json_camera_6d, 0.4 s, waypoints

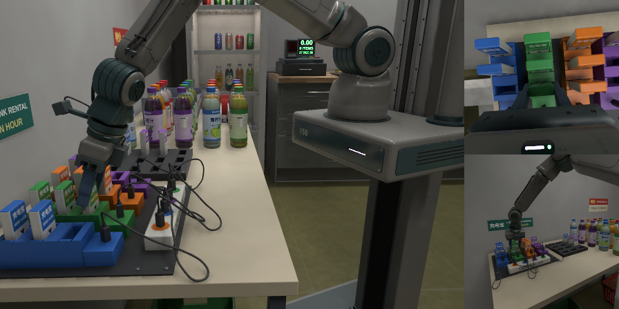R -274 75 668, -35 90 27, -3 -30 95, 45. Base. Camera 357, 0 -95 -30
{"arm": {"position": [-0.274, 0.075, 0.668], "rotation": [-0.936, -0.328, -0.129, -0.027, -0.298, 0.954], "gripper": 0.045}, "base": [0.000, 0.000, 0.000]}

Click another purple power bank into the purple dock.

{"arm": {"position": [-0.275, 0.070, 0.666], "rotation": [-0.939, -0.320, -0.127, -0.027, -0.298, 0.954], "gripper": 0.064}, "base": [0.000, 0.000, 0.000]}
